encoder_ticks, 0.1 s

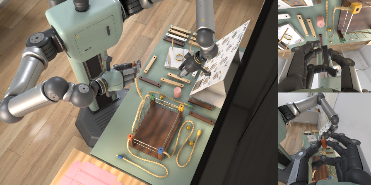R joints 99 43 -58 95 -57 52 152, 484 -14 579, -22 91 -34, 90 32 29, 11, tips 0 -17 147, 23 24 147, 0 12 147, -23 -21 97. L joints 131 50 -138 107 -70 47 -111, 422 284 227, -36 -29 -89, 38 -92 14, 15, tips 0 16 145, 23 -19 146, 0 -16 147, -23 22 98. Torso joints 720. Base. Camera 1058 -305 1442, -46 25 -85, 55 83 -6
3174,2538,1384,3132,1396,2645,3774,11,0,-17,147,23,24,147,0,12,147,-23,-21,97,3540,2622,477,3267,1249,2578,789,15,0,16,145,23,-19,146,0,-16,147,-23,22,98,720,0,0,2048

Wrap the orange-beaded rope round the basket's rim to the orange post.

3181,2492,1449,3116,1426,2523,3902,0,0,-14,146,23,25,147,0,5,144,-23,-21,98,3540,2623,476,3267,1249,2578,789,15,0,16,145,23,-19,146,0,-16,146,-23,22,98,720,0,0,2048
